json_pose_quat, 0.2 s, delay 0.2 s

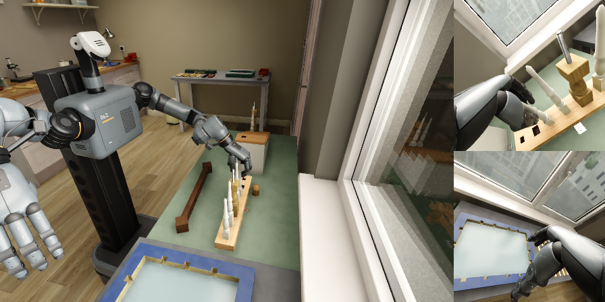R 471 -546 383, 0 0 -100, 91 -42 0, 96, tips 17 -13 122, 29 106 123, 6 107 125, -18 107 121. L 650 50 151, 1 0 -100, -100 -9 -1, 18, tips 17 -28 124, 25 -64 124, 6 -61 125, -13 -40 66. Base. Camera 872 -682 703, -30 81 -50, 94 34 -2
{"right": {"position": [0.471, -0.546, 0.383], "rotation": [0.000, 0.844, 0.537, 0.003], "gripper": 0.096, "thumb": [0.017, -0.013, 0.122], "index": [0.029, 0.106, 0.123], "middle": [0.006, 0.107, 0.125], "ring": [-0.018, 0.107, 0.121]}, "left": {"position": [0.650, 0.050, 0.151], "rotation": [0.001, -0.739, 0.673, -0.004], "gripper": 0.018, "thumb": [0.017, -0.028, 0.124], "index": [0.025, -0.064, 0.124], "middle": [0.006, -0.061, 0.125], "ring": [-0.013, -0.040, 0.066]}, "base": [0.000, 0.000, 0.000]}

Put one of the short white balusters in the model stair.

{"right": {"index": [0.029, 0.106, 0.124]}, "left": {"gripper": 0.005, "thumb": [0.017, -0.035, 0.124], "index": [0.025, -0.058, 0.124], "middle": [0.006, -0.053, 0.125]}}
